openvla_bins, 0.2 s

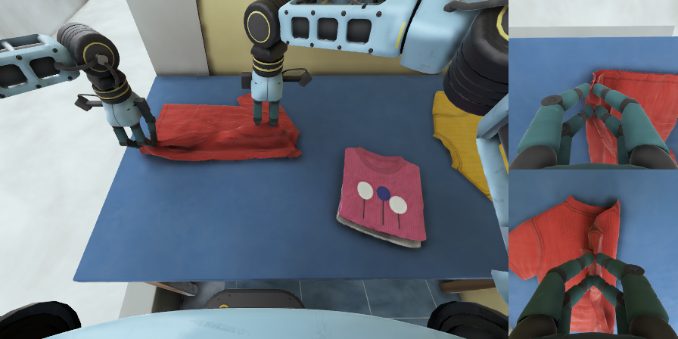R 26 -126 546, 0 55 83, -1 83 -55, 0, tips 18 -6 132, 19 10 133, -19 5 132, -19 -4 131. L -272 -72 542, -1 56 83, 1 -83 56, 0, tips 18 6 132, 19 -10 132, -19 -6 133, -19 9 133. Base. Head 0 56. Camera 479, 0 -56 -83

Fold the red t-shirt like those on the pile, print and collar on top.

128 139 115 128 128 128 1 128 128 128 128 128 128 128 128 128 128 128 128 128 131 120 128 128 127 1 128 128 128 128 128 128 128 128 128 128 128 128 128 128 128 128 128
